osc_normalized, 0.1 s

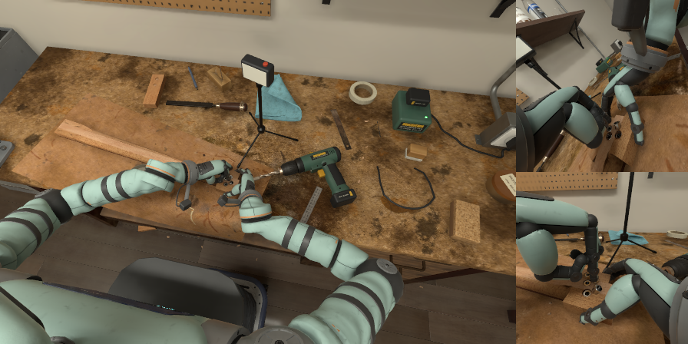R 423 -39 24, 17 69 -71, 97 -23 1, 67, tips 12 0 105, 18 79 106, 2 79 106. L 420 -33 63, 15 -30 -94, -67 67 -33, 0, tips 18 -37 67, 15 -39 104, 5 -37 63. Base. Camera 119 -211 750, 44 12 -89, 20 -98 -4

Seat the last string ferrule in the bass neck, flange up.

[0.000, 0.000, 0.000, 0.000, 0.000, 0.000, -0.29, 0.000, 0.000, 0.000, 0.000, 0.000, 0.000, 0.000, 0.000, 0.000, -0.004, -0.020, -0.021, 0.000, 0.000, 0.000, 1.00, 0.000, 0.000, 0.000, 0.000, 0.000, 0.000, 0.000, 0.000, 0.000, 0.000, 0.000, 0.000]
